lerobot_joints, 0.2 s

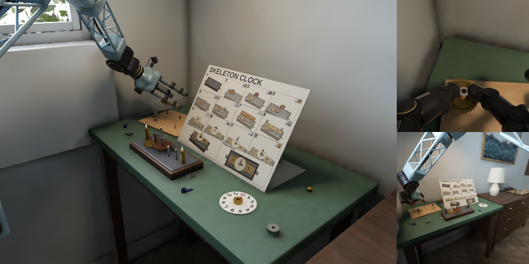R joints -10 50 16 85 -92 30 -170, 980 230 95, 72 -12 -68, -12 -99 5, 8, tips 0 -16 176, 30 95 176, 0 16 178, -30 95 177. Torso joints 460. Base. Camera 19 -659 494, 74 54 -40, 59 -80 0
{"j1.pos": -9.9, "j2.pos": 50.2, "j3.pos": 15.7, "j4.pos": 85.0, "j5.pos": -92.1, "j6.pos": 29.7, "j7.pos": -169.7, "grip.pos": 5, "thumb_x.pos": 0.0, "thumb_y.pos": -15.8, "thumb_z.pos": 175.6, "index_x.pos": 30.3, "index_y.pos": 94.7, "index_z.pos": 176.2, "middle_x.pos": 0.0, "middle_y.pos": 15.7, "middle_z.pos": 178.0, "ring_x.pos": -30.3, "ring_y.pos": 94.7, "ring_z.pos": 176.5, "t1.pos": 459.7, "forward.pos": 0.0, "left.pos": 0.0, "turn_left.pos": 0.0}

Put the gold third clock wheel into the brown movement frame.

{"j1.pos": -10.4, "j2.pos": 47.9, "j3.pos": 15.7, "j4.pos": 88.2, "j5.pos": -91.1, "j6.pos": 33.7, "j7.pos": -165.7, "grip.pos": 0, "thumb_x.pos": 0.0, "thumb_y.pos": -4.9, "thumb_z.pos": 170.8, "index_x.pos": 30.3, "index_y.pos": 94.3, "index_z.pos": 176.4, "middle_x.pos": 0.0, "middle_y.pos": -2.1, "middle_z.pos": 171.0, "ring_x.pos": -30.3, "ring_y.pos": 94.5, "ring_z.pos": 176.7, "t1.pos": 460.1, "forward.pos": -0.1, "left.pos": 0.0, "turn_left.pos": 0.0}
